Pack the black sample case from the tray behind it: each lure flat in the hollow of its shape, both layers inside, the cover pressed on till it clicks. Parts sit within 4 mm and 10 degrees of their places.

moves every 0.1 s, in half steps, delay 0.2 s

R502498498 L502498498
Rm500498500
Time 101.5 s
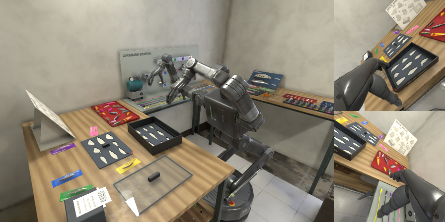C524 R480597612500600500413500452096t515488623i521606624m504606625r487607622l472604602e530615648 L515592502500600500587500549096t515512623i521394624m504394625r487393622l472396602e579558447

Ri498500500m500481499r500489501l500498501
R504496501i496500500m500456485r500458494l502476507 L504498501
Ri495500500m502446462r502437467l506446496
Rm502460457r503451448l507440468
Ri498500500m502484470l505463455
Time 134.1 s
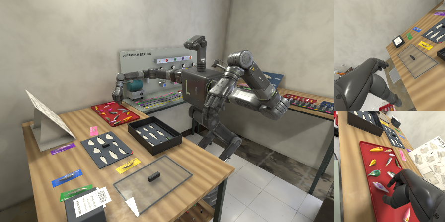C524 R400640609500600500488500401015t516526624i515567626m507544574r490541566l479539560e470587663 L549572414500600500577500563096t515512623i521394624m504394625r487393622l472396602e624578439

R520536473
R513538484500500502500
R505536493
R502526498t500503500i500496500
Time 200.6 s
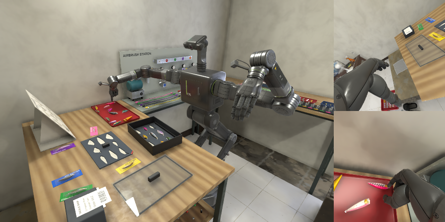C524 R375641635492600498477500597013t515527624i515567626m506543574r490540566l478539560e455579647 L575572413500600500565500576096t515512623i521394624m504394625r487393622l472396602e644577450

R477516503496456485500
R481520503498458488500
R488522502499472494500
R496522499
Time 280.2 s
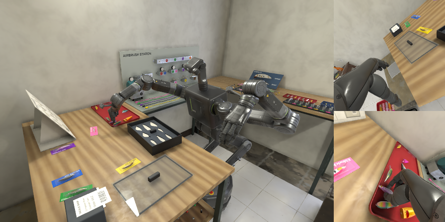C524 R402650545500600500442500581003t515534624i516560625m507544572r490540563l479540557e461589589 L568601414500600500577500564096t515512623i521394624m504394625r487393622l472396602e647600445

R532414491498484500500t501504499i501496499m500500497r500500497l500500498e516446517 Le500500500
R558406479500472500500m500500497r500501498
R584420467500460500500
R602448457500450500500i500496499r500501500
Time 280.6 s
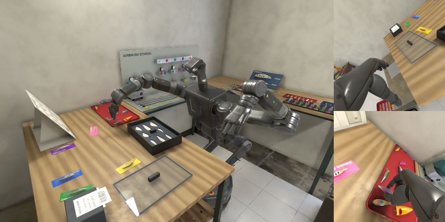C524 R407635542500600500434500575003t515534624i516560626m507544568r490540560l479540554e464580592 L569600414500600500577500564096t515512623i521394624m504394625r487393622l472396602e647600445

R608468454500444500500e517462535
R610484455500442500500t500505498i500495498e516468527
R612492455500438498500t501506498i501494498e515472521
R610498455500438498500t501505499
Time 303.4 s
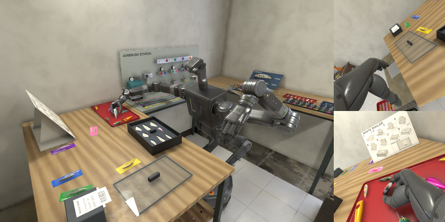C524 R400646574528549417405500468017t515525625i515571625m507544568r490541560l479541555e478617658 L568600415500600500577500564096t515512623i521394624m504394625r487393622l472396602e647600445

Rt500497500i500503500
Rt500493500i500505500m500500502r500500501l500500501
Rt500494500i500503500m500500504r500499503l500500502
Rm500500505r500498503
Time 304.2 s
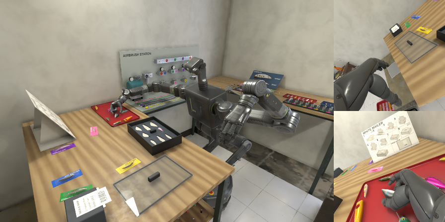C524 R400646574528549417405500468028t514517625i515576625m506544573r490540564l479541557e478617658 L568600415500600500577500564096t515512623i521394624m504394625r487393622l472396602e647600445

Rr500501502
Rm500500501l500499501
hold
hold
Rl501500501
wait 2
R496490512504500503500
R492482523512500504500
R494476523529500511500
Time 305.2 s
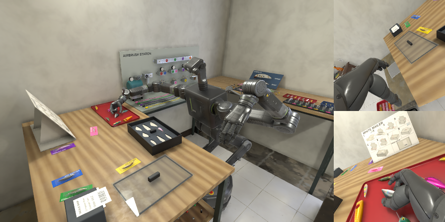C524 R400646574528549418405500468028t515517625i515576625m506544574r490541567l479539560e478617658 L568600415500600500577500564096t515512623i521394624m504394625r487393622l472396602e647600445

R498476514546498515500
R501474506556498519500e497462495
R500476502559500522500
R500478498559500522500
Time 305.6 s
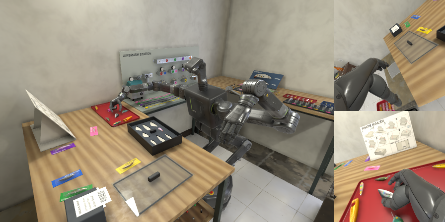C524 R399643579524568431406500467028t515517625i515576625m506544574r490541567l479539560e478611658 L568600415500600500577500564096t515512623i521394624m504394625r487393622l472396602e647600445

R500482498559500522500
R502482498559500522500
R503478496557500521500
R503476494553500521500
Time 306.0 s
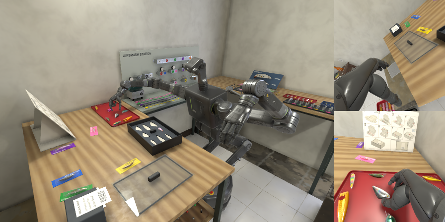C524 R398640579513592464406500467028t515517625i515576625m506544574r490541567l479539560e475605654 L568600415500600500577500564096t515512623i521394624m504394625r487393622l472396602e647600445

R503474496548500518500e481466467
R502480498529500511500
hold
R502500502502500500500
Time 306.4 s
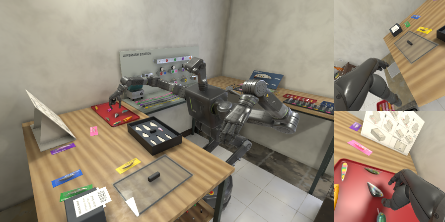C524 R398636580501600498405500467028t515517625i515576625m506544574r490541567l479539560e471600648 L568600414500600500577500564096t515512623i521394624m504394625r487393622l472396602e647599445

hold
hold
hold
R506510511485500496500t500502500i500498500
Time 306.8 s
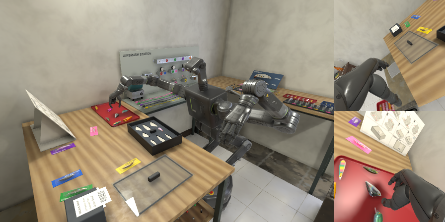C524 R398635580500600500405500467028t515517625i515576625m506544574r490541567l479539560e471599648 L568600415500600500577500564096t515512623i521394624m504394625r487393622l472396602e647599445

R513522522471500489500t500506499i500496500m500500499r500500499l500500499
R515528531466500486500t500502500i500498500m501500500l500499500
R512524528467500489500
R507514517479500493500m500500501
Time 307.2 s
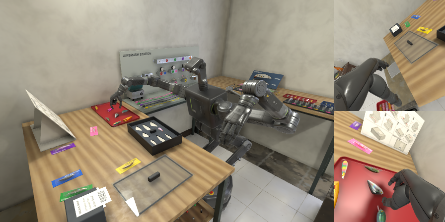C524 R400639582505599485405500467023t515521624i516573625m506544574r491541566l479539559e475603654 L568600415500600500577500564096t515512623i521394624m504394625r487393622l472396602e647599445

hold
Rl500501500
R502498500
hold
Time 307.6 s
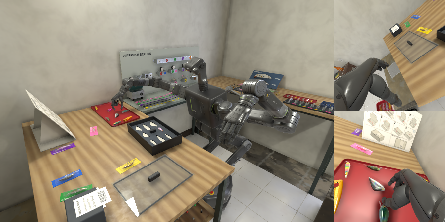C524 R401641584509597476406500467024t515520625i516574625m506544575r491541566l479539560e477605657 L568600415500600500577500564096t515512623i521394624m504394625r487393622l472396602e647599445

hold
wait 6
R502502484510508504500
R503504468519516507500
R504508452529524509500
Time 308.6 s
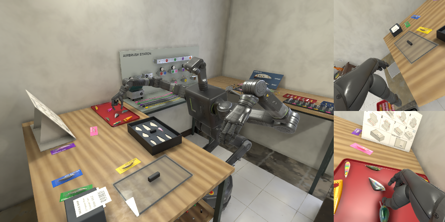C524 R401642583507598480404500470024t515520625i516574625m506544575r491541566l479539560e477605657 L568600415500600500577500564096t515512623i521394624m504394625r487393622l472396602e647599445

R503512454533528509500
R502522462527522508500
R502530476515512504500e479492466
R502532490e490498484
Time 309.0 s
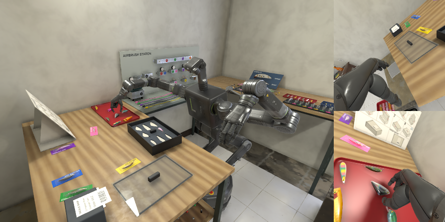C524 R401644575500600497401499485024t515520625i516574625m506544575r491541566l479539560e470602647 L568600414500600500577500564096t515512623i521394624m504394625r487393622l472396602e647599445

R500522498t500504500i499498500
R502510502t500506500i499496500
R502506502t500506500i500495500
Rt500506500i500495500
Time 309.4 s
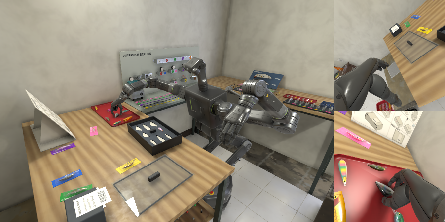C524 R401649574500600499401499487020t515523625i515572625m506544575r491541566l479539560e469602645 L568600415500600500577500564096t515512623i521394624m504394625r487393622l472396602e647600445

Rt500502499i500498499
Rt501506498i501494499m500500498r500500499l500500499
Rt501509497i501491498m500500497r500500497l500500497
R502500502m500500497
Rm500500497r499500497l501500497
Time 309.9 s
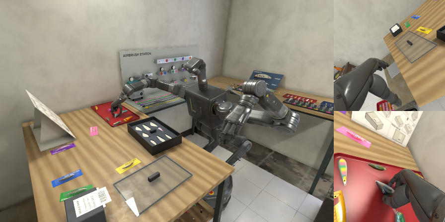C524 R401650574500600499401499487016t515525624i515570625m506544572r491541564l479539558e469602645 L568600414500600500577500564096t515512623i521394624m504394625r487393622l472396602e647600445

Rm500500497r499500497
R502500502m500500497l501501498
Rm500500497r500500497l500500498
hold
Rt500508499m500500497r500501497l500500498
hold
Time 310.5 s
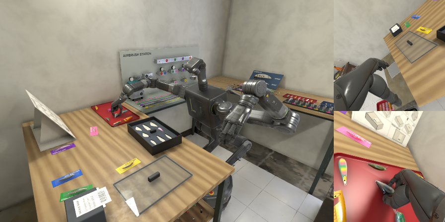C524 R401650574499600499401499486016t515526624i515570625m506544567r490540559l479540554e469602645 L568600414500600500577500564096t515512623i521394624m504394625r487393622l472396602e647600445

Rm500500497r500501498l500501498
R502490502
R502472502
R500440502m500501499r500501499l500501499
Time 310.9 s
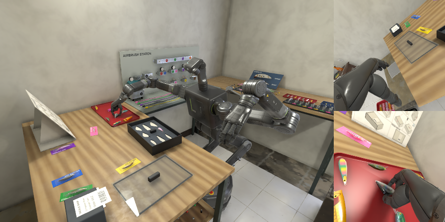C524 R401650574500600499401500487017t515525624i515570625m506544564r490541557l478541552e469602645 L568600414500600500577500564096t515512623i521394624m504394625r487393622l472396602e647600445

R500404502
R504382499500494500500e501460492
R513376492502480500500e506456491
R527392482502462500500
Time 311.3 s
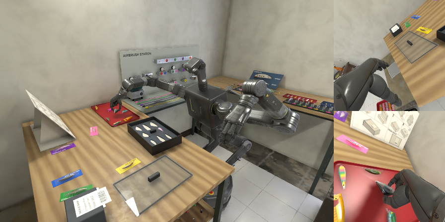C524 R401634574500600499401500485017t515525624i515570625m506545563r490542556l478542551e469598644 L568600415500600500577500564096t515512623i521394624m504394625r487393622l472396602e647600445

R545418473504444501500
R558448465504432501500
R565474460502426502500
R565490460502422502500
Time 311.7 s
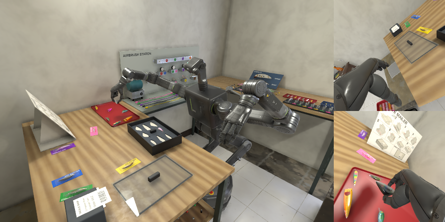C524 R411616568499600502415500447017t515525624i515570625m506545563r490542556l478542551e470593644 L568600414500600500577500564096t515512623i521394624m504394625r487393622l472396602e647600445

R561496463502422502500e500506502
R558498465502422502500e497504495
R556498464502422502500e493504491
R556500466502422502500
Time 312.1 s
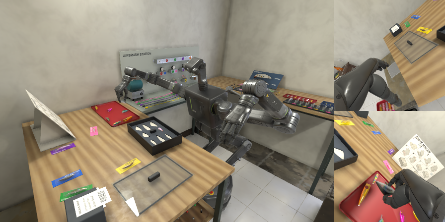C524 R421615561496600502448500414017t515525624i515570625m506545563r490542556l478542551e470594645 L568600414500600500577500564096t515512623i521394624m504394625r487393622l472396602e647600445

R554498468500422502500
R554500468500422502500
R551500470499420504500
R551498470499420504500e480502458
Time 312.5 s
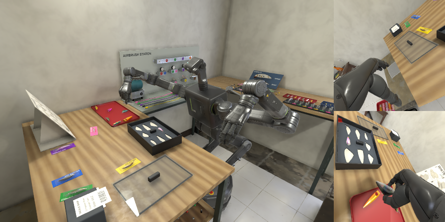C524 R432616554494600500499500400017t515525624i515570625m506545563r490542556l478542551e467596640 L568600414500600500577500564096t515512623i521394624m504394625r487393622l472396602e647600445

R551498470499422504500e480496450
R551498470497422504500e480498448
R551498470498422502500e481498442
R551500472498420502500
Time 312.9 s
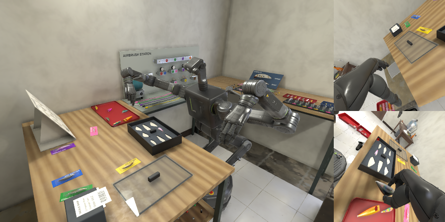C524 R442615547492600495552500414017t515525624i515570625m506545563r490542556l478542551e463596631 L568600414500600500577500564096t515512623i521394624m504394625r487393622l472396602e647599445

R549498469498422502500
R553502470496422501500
R554504468496422501500e488500425
R552508468496422501500e492496424
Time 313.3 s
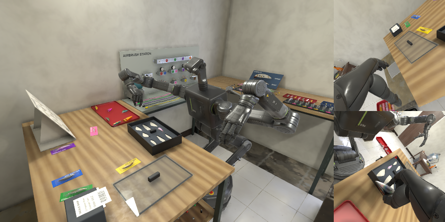C524 R452616540495599490589500454017t515525624i515570625m506545563r490542556l478542551e459596617 L568600414500600500577500564096t515512623i521394624m504394625r487393622l472396602e647600445

R552514468498424502500
R554524468498422500500
R554532466496424499500
R554540466496424499500e504512426
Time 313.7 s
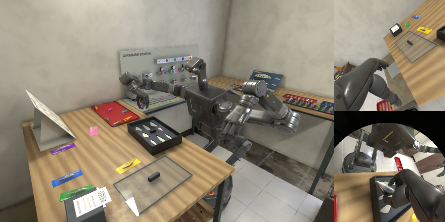C524 R462619533501599486600500506017t515525624i515570625m506545563r490542556l478542551e458597602 L569600414500600500577500564096t515512623i521394624m504394625r487393622l472396602e647599445

R554548466496426497500e509494433
R551550470496434497500e511486441
R545548473498448498500t502508498r500501500e510498447
R531534483498466500500e508502463
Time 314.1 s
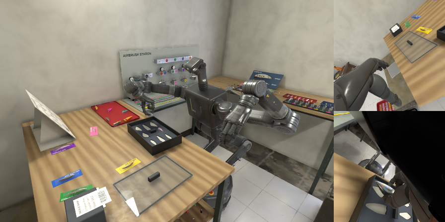C524 R473628526509599487585499553017t515525624i515570625m506545563r490542556l478542551e459597589 L569601414500600500577500564096t515512623i521394624m504394625r487393622l472396602e647600445

R515518492498484500500
hold
hold
hold
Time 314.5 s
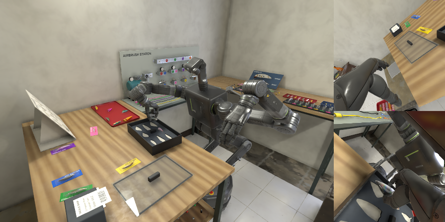C524 R477633523512598487575500566017t516525624i515570625m506545563r490543556l478542551e460598584 L569600414500600500577500564096t515512623i521394624m504394625r487393622l472396602e647599445

hold
hold
R500496502
hold
R500496502t499508498
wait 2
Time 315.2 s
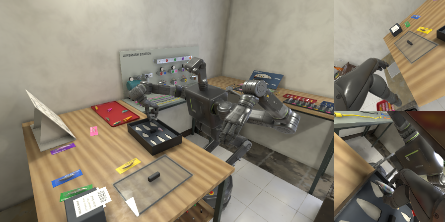C524 R477633523512598487575500566017t516525624i515570625m506545563r490543556l478542551e460598584 L569600414500600500577500564096t515512623i521394624m504394625r487393622l472396602e647599445

hold
hold
hold
R504504503511508510500e507474491
R504514501521516520500e513464484
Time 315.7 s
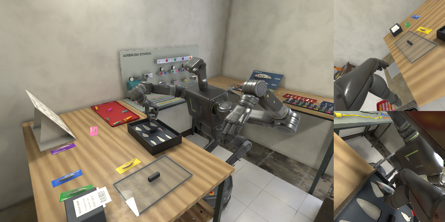C524 R477633523512598487575500566017t515525624i515570625m506545563r490543556l478542551e460598584 L569600414500600500577500564096t515512623i521394624m504394625r487393622l472396602e647599445

R504526501521516520500e509480479
R502538500514512512500e502506486
R500536502e499512494
R499526504t501506499i501494499e498510498
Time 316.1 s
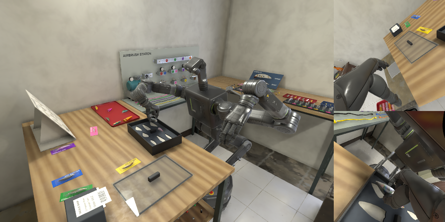C524 R477637523501600498581500559017t515525624i515570625m506545563r490543556l478542551e461594581 L569601414500600500577500564096t515512623i521394624m504394625r487393622l472396602e647600445

R501514504t500502500i500498500
R501508504t500499500i500501500
R502502502t500499500i500501500
Rt500498500i500502500
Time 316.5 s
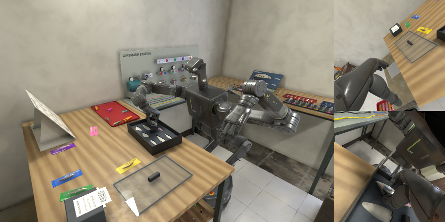C524 R477642523500600500582500558018t515525624i515570625m506545563r490543556l478542551e461596581 L569600414500600500577500564096t515512623i521394624m504394625r487393622l472396602e647600445

hold
Ri500502500
hold
R499486504
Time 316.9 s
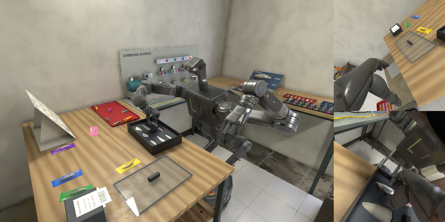C524 R477642523500600500582500558021t515523624i515573625m506545563r490543556l478542551e461596581 L569600414500600500577500564096t515512623i521394624m504394625r487393622l472396602e647600445

R497462506t500498500i500499500m500499505r500498503l501499504
R482444522500504500500i500499500m500498507r500497504l500499503
R462442549500512500500m500499507r500500505l501498506e495474546
R447454567500530500500m500500506r500499503l500499503e490478573
R445472566500554500500m500500502r500500502l500500503e490486590
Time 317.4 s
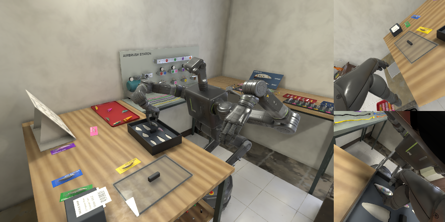C524 R475635525500600500583500556022t514521624i515573625m506543569r490541559l478540554e461592585 L569601414500600500577500564096t515512623i521394624m504394625r487393622l472396602e647600445

R453484557500572500500m500500502r500500502l500500502
R460494550500576500500m500501502r500500503
R465494545500576500500
R467496543500578500500r500500502l501500501e507502594
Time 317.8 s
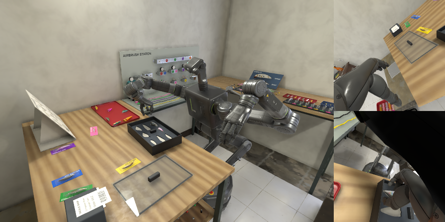C524 R464630539499600500599501514022t514521624i515573625m506543573r490541563l478539558e459591604 L568600414500600500577500564096t515512623i521394624m504394625r487393622l472396602e647600445

R469496542500580500500r500500502e512500591
R469498540500578500500e518502592
R470498536500576500500e521508586
R470500536498578500500e525506585
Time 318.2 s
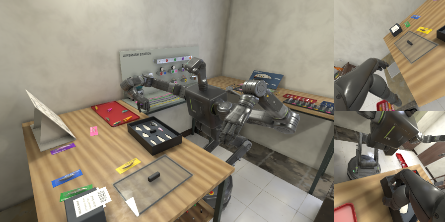C524 R458629546500600501595501467022t514521624i515573625m506544574r490541566l479539559e461592622 L569600414500600500577500564096t515512623i521394624m504394625r487393622l472396602e647600445

R472498536498578500500e529508584
R474498536500578500500e536506581
R474498534500578500500e535508572
R475498532500578500500e536508566
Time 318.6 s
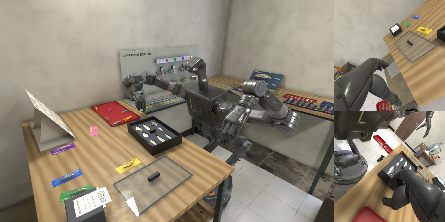C524 R451630553500600500559500419022t514521624i515573625m506544574r490541566l479539559e467593639 L569600414500600500577500564096t515512623i521394624m504394625r487393622l472396602e647600445

R475498532500578500500e537510562
R475498532500578502500e536508554
R475500532500580502500e535512550
R475502532500578500500e532512543
